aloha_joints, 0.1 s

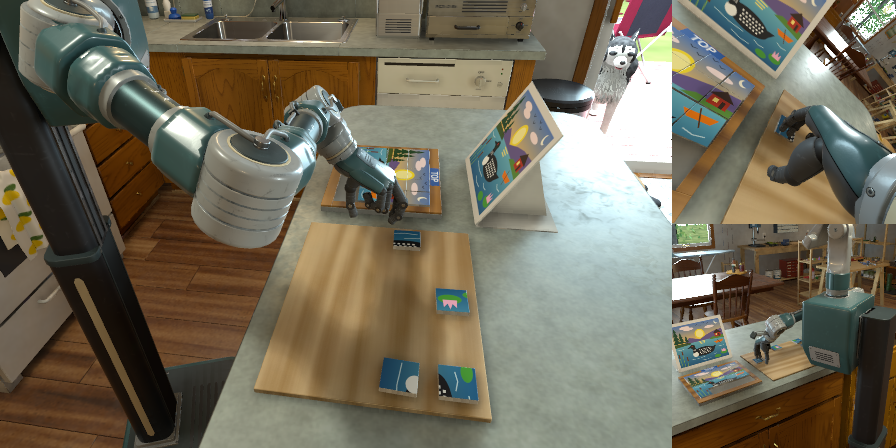R joints 67 52 -90 123 31 -87 98, 484 -153 988, -1 -1 -100, 93 -38 -1, 58, tips 15 10 124, 24 83 125, 6 84 126, -10 40 66, -22 39 60. Torso joints 823. Base. Camera 286 -835 1472, 15 80 -58, 98 -20 -2
[1.165, 0.903, -1.573, 2.142, 0.544, -1.522, 1.706, 0.61, 0.015, 0.010, 0.124, 0.024, 0.083, 0.125, 0.006, 0.084, 0.126, -0.010, 0.040, 0.066, -0.022, 0.039, 0.060, 0.823, 0.000, 0.000, 0.000]

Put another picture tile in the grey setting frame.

[1.161, 1.126, -1.581, 2.181, 0.546, -1.364, 1.624, 0.61, 0.015, 0.010, 0.124, 0.024, 0.083, 0.125, 0.006, 0.084, 0.126, -0.010, 0.040, 0.066, -0.022, 0.039, 0.059, 0.822, 0.000, 0.000, 0.000]
